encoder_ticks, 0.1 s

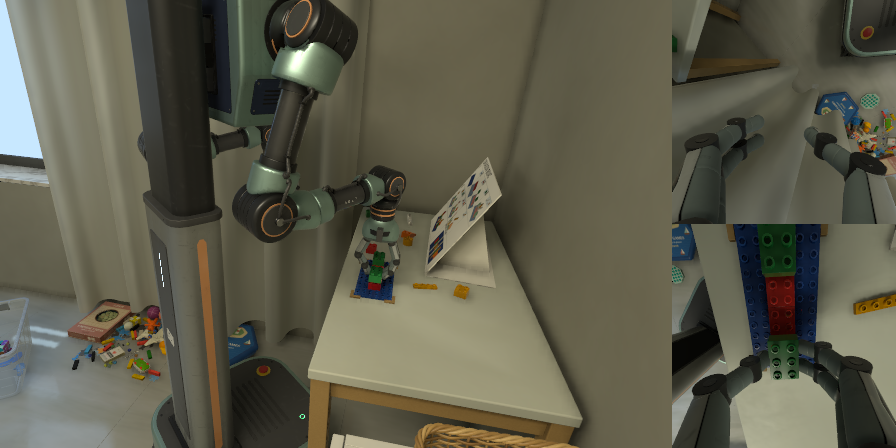R joints -24 -3 121 -2 -97 48, 283 -230 59, 0 0 -100, 65 -76 0, 25, tips 0 -22 145, 12 21 146, -12 21 147. L joints -30 8 130 0 -80 -1, 332 278 104, 34 9 -94, -94 13 -33, 43, tips 0 31 145, 12 -30 147, -12 -30 147. Torso joints 761. Base. Camera -383 -833 569, 60 69 -40, 77 -63 6
1771,2019,3427,2020,947,2599,25,0,-22,145,12,21,146,-12,21,147,1706,2138,3527,2048,1136,2033,43,0,31,145,12,-30,147,-12,-30,147,761,0,0,2048

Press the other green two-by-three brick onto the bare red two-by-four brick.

1772,2019,3426,2021,947,2599,11,0,4,134,12,1,139,-12,1,139,1706,2138,3527,2048,1136,2033,43,0,31,145,12,-29,146,-12,-30,146,761,0,0,2048
